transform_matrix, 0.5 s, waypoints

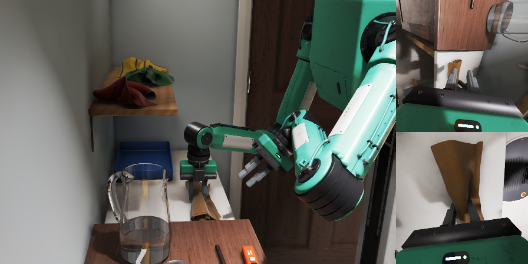R 502 -63 15, 0 0 -100, -100 1 0, 27. L 385 97 148, 71 -1 -70, 70 1 71, 24. Base. Camera 639 1175 618, -10 -95 -30, -99 10 2
right matrix: -0.007 -1.000 0.000 0.502 -1.000 0.007 -0.002 -0.063 0.002 0.000 -1.000 0.015; gripper: 0.027
left matrix: -0.002 0.704 0.711 0.385 1.000 0.009 -0.006 0.097 -0.011 0.711 -0.704 0.148; gripper: 0.024
base: 0.000 0.000 0.000

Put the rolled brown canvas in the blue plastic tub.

right matrix: -0.007 -1.000 0.008 0.502 -1.000 0.007 -0.001 -0.063 0.000 -0.008 -1.000 0.020; gripper: 0.025
left matrix: -0.002 0.708 0.706 0.385 1.000 0.008 -0.006 0.097 -0.010 0.706 -0.708 0.149
